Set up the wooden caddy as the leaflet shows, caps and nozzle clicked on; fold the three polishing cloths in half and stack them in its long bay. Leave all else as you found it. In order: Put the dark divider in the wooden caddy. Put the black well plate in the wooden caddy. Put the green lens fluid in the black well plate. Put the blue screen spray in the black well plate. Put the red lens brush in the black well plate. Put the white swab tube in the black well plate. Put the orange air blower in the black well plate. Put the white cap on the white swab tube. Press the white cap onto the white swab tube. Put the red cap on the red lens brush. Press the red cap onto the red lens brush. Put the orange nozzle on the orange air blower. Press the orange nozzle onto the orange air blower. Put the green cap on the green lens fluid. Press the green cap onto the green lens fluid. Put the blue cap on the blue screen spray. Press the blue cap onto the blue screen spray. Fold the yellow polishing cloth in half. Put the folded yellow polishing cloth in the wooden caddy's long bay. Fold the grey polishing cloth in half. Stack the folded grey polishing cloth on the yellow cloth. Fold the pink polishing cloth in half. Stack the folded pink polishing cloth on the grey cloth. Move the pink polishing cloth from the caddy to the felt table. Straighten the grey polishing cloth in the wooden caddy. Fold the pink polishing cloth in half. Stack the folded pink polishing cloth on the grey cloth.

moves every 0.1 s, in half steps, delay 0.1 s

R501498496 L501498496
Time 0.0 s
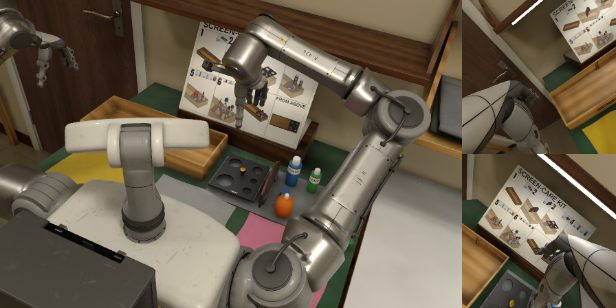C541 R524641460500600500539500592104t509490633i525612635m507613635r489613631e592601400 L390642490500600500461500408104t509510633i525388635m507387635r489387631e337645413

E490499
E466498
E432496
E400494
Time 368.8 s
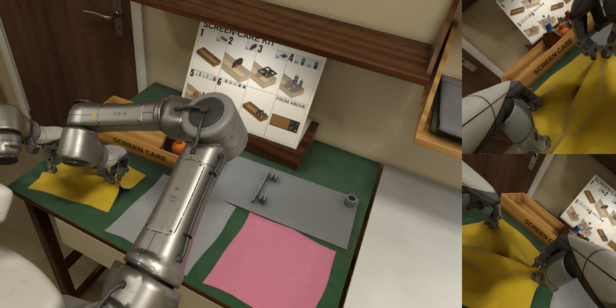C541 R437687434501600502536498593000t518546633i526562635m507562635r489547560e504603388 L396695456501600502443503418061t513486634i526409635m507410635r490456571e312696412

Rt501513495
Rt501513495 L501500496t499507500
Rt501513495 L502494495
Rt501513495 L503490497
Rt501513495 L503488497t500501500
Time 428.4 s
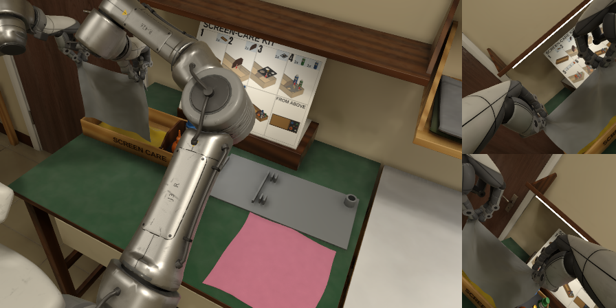C541 R452626472510597521525477594000t518547632i525562634m507560634r489546560e505585377 L409626491510597521447523418000t518454633i526440635m506442634r489454560e319629433

R522502543t500508497 L519502542t501490496
R521504541t500508497 L518504540t501490496
R521508541t500508497 L521508541t501490496
R520510539t500508497 L520510539t501490496
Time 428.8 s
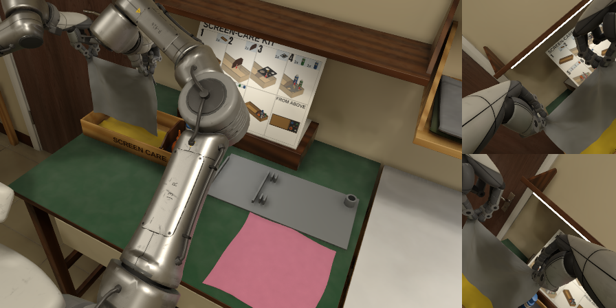C541 R457628482510597521525477594000t518547632i525562634m507560634r489546560e503589381 L413628501510597522447523418000t518454633i526440635m506442634r489454560e326631437

R520512538t500508497 L520512539t501490496
R518512538t500508497 L520510538t501490496
R517512536t500508497 L519512536t501490496
R516512534t500508497 L518512532t501490496
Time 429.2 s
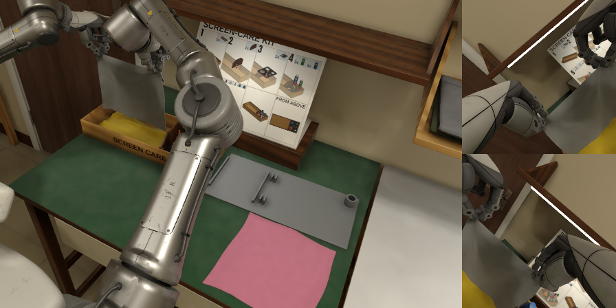C541 R460631491510597521525477594000t518547632i525562634m507560634r489546560e501594385 L417631510510597521447523418000t518454633i526440635m506442634r489454560e332632440

R518512532t500508497 L515512531t501490496
R516514528t500508497 L514510529t501490496
R515512524t500508497 L514512527t501490496
R512514523t500508497 L512514523t501490496
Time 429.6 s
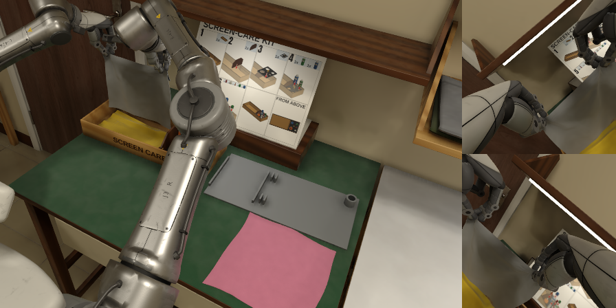C541 R464634497510597521525477594000t518547632i525562634m507560634r489546560e498598388 L420634516510597522447523419000t518454633i526440635m506442634r489454560e337634442

R512516521t500508497 L512514521t501490496
R511518519t500508497 L511514519t501490496
R510516516t500508497 L510514518t501490496
R508516512t500508497 L509512514t501490496
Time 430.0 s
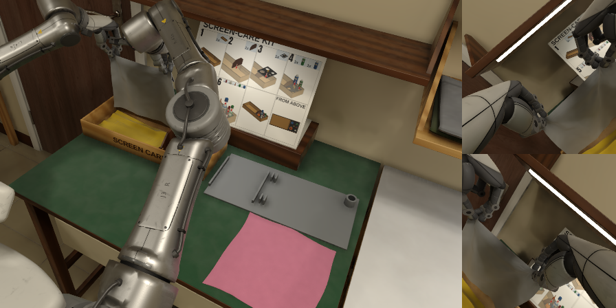C541 R466638502510597521525477594000t518547632i525562634m507560634r489546560e496602390 L423637521510597522447524419000t518454633i526440635m506442634r489454560e341635443

R508512510t500508497 L508512510t501490496e512500504
R505508507t500508497 L505508507t501490496e510500503
R503504503t500508497 L501504504t501490496
R502502499t500508497 Lt501490496
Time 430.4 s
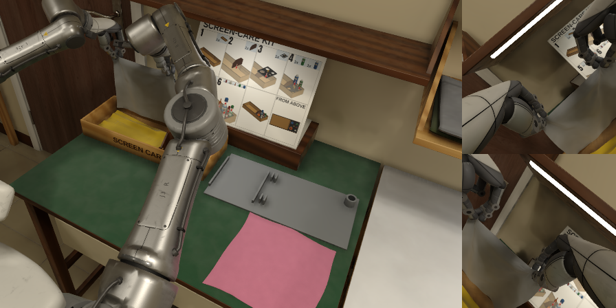C541 R467640505510597522525477594000t518547632i525562634m507560634r489546560e495605391 L424640524510597522447524419000t518454633i526440635m506442634r489454560e342636443

Rt500508497 Lt501490496
Rt500508497 L503496497t501490496
Rt500508497 Lt501490496
Rt500508497 Lt501490496
